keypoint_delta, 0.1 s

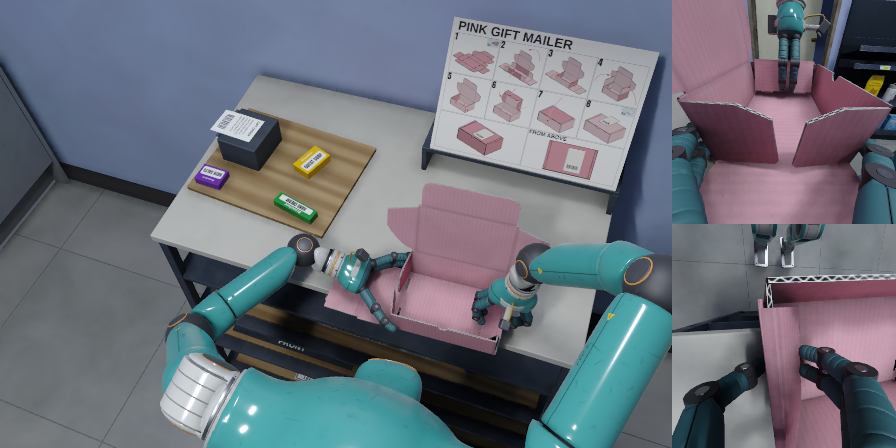R 225 1248 672, -20 98 7, -92 -21 33, 32, tips 0 -26 144, 12 24 146, -12 24 146. L 47 1252 743, 90 27 -34, -35 0 -94, 126, tips 0 86 139, 12 -87 139, -12 -83 141. Base. Camera 2129, -6 80 60, 100 8 0

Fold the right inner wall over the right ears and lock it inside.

R498499501484497505512503495t500507498i500499500m500499500 L502501499499499499499500499t500492504i500507504m500505502 B500500500
